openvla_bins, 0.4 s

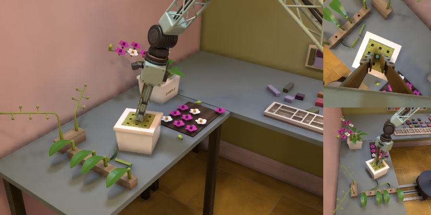R -88 24 1564, -27 85 46, -3 -48 87, 23. Camera 921, 1 -87 -49

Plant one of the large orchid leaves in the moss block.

129 126 127 128 128 128 49
